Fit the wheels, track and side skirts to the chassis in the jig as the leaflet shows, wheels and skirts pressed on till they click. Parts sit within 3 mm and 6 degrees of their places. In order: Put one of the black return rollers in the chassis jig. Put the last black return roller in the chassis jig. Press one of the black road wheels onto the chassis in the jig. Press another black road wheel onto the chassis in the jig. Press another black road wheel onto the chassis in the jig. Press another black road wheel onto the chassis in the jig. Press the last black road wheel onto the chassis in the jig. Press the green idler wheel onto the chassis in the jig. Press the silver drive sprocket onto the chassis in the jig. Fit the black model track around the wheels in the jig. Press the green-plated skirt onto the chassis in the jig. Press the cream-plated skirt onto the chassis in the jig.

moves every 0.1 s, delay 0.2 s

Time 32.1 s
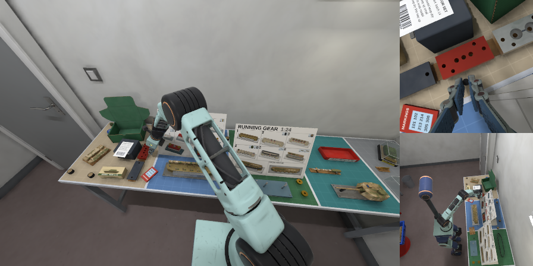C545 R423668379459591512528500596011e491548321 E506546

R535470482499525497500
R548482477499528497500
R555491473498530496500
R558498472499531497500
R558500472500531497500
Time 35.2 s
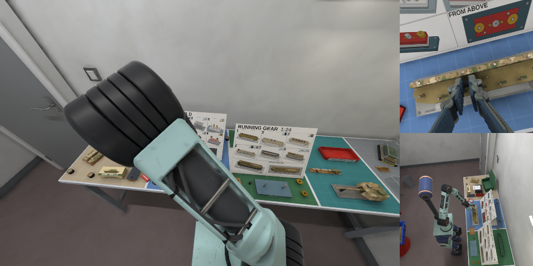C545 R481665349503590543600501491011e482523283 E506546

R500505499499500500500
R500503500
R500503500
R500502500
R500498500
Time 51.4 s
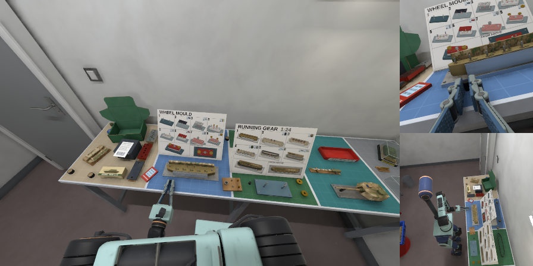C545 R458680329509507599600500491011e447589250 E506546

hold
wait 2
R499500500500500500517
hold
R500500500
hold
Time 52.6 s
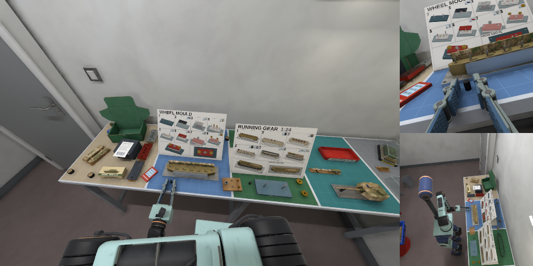C545 R459680329509508599600500491029e447589250 E506546

R500491502481500502500
R501495502477501502500
R501496501475501502500
R500497501475501502500
R500497501475501502500
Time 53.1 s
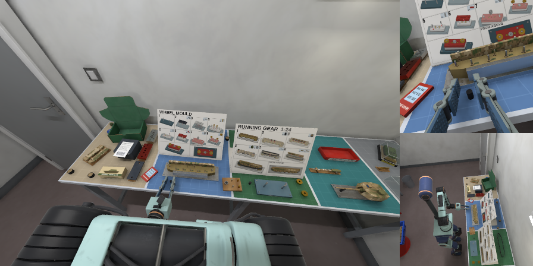C545 R459673330508536593600500491029e450564257 E506546

R501496501475501503500
R501496501475501503500
R500496501475500502500e538461526
R500496500476500502500
R500496500479501502500
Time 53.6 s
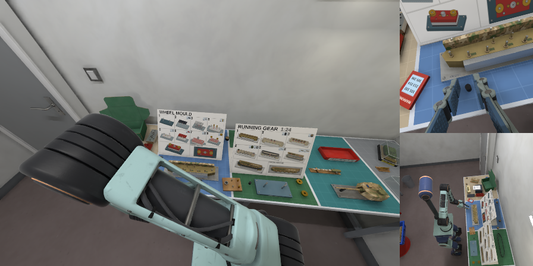C545 R459671330506575566600500491029e467535275 E506546

R499497501484500502500
R499499501491500502500
hold
R500500499
hold
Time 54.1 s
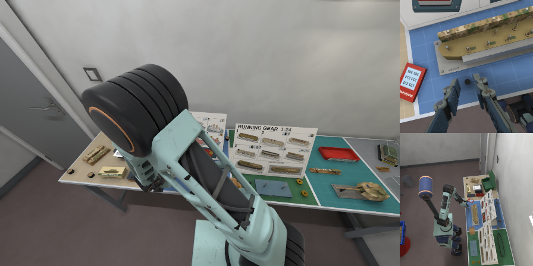C545 R459669331503591542600500491029e483524286 E506546

R500501500
R500509501
R501517502
R501519501
R500517500
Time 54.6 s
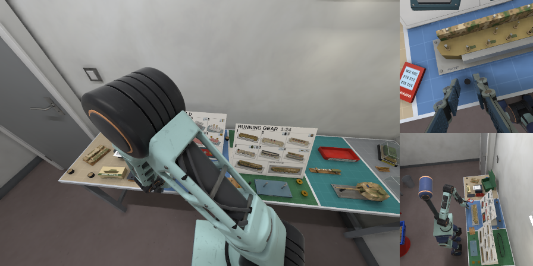C545 R459671331504591542600500491029e481525286 E506546

R500509500
hold
R500500500
R500500500500500500471
hold
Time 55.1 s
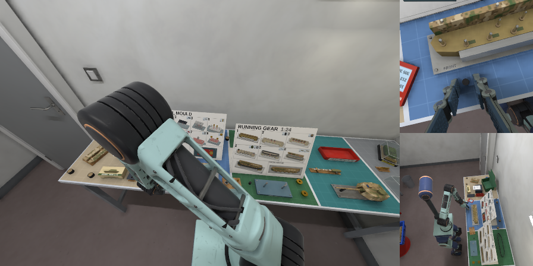C545 R459677331504591542600500491029e477530287 E506546

hold
hold
hold
hold
hold
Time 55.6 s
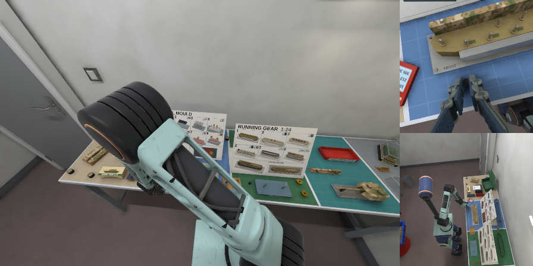C545 R459677331504591542600500491012e477530287 E506546

hold
R500490500
R500477500
R500465500500499500500
R502458502500498499500
R510457508
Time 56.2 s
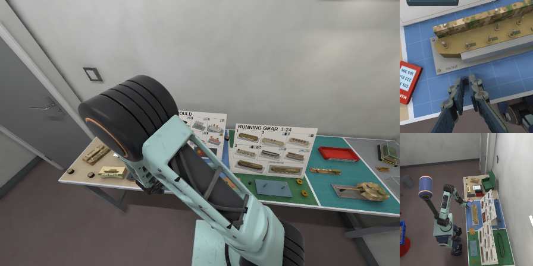C545 R459672331503591542600501491012e480526286 E506546

R520463516499500500500e538475496
R531478525499502500500
R538493531500503500500
R539506531
R533512526501502500500
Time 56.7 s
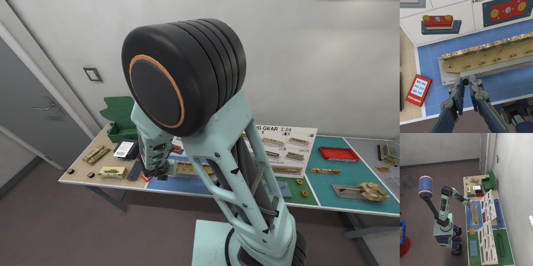C545 R467652338503591542600500492012e499512285 E506546

R520516515501500499500
R508517506
R502511501
R500503500500499500500
R500500500
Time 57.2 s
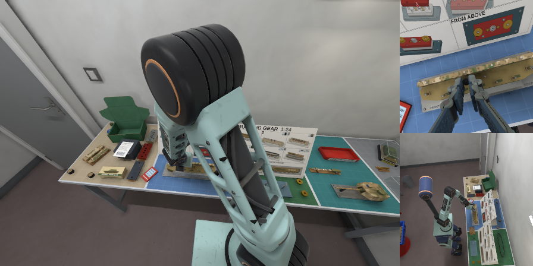C545 R482659349504591542600500490012e498516291 E506546

R500500500
R500501500
R500504501
R500507502
R500507502
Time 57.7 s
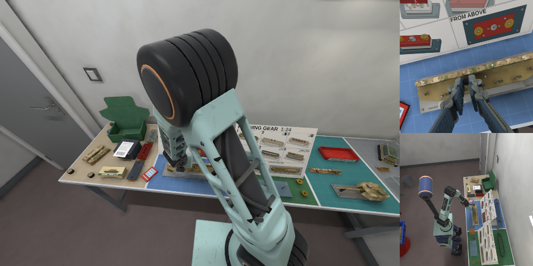C545 R482660349504591542600500491012e497516291 E506546

R500505501
R500503500
R500503500
R500503500
hold
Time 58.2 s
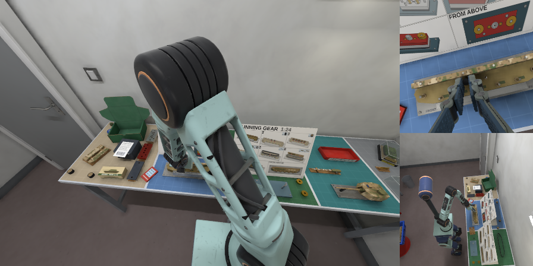C545 R481663350504591542600500491012e495518293 E506546

hold
hold
R500502500
R500503500
R500503500
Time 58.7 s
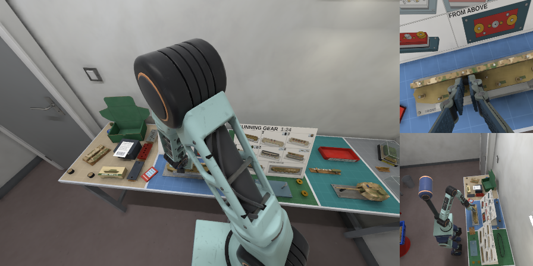C545 R481664350504591542600500491012e495519294 E506546

R500503500
hold
hold
hold
R500503500
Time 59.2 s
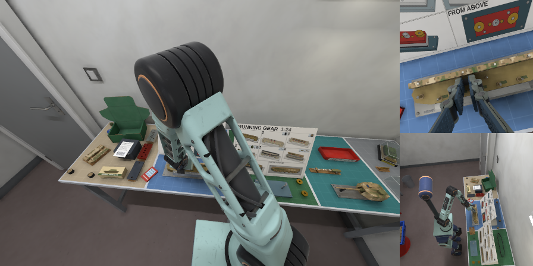C545 R481665350504591542600500491012e494520295 E506546

R500505500
R500506500
R500507500
R501508500
R501509500
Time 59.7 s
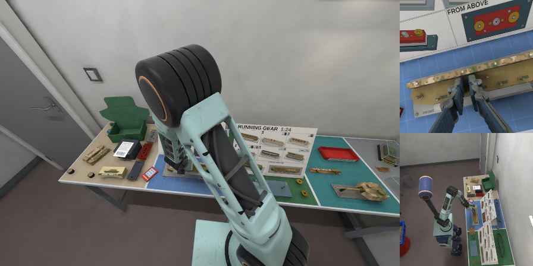C545 R481667350504590543600500491012e494521296 E506546

hold
R501508500
R501504500
R501500500
R501499500
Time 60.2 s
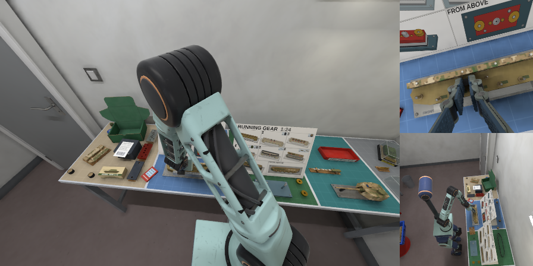C545 R481667350504590543600500491012e494521297 E506546

hold
hold
R501499500500500500510
R501499500500500500507
hold
hold
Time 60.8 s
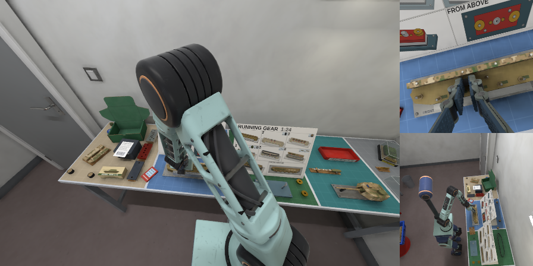C545 R481667350503591542600500491012e494521296 E506546

hold
hold
R500487500500501500510
R501473500500502500500
R510465501500508500500
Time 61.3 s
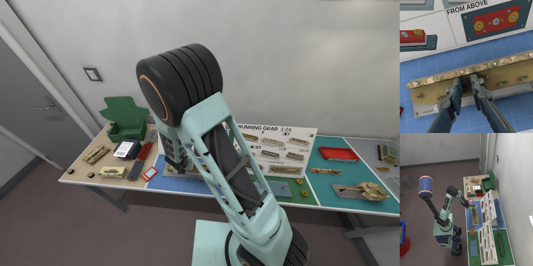C545 R482666350504591542600500491019e494521296 E506546

R524467503500514500500
R541478505499519500500
R555489506499523500500
R561495506499524500500e516495503
R563497503500524499500
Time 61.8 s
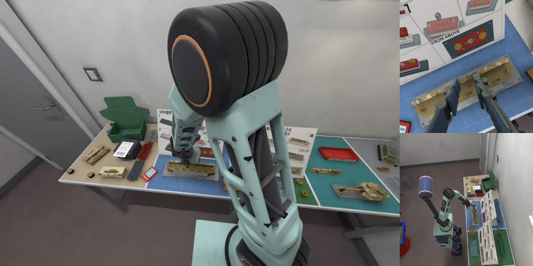C545 R495650352513591540595501468029e507510289 E506546

R561497497500524499500
R561499491500525499500
R559500485500526499500
R557501479500526499500
R556503475500526499500
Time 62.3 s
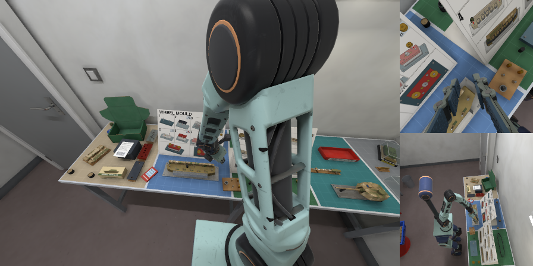C545 R529649350529591529570500428029e516508290 E506546

R554505472500526499500e506501505
R549507473500528499500
R544512476500528499500
R536524481500520499500
R526535487500510499500
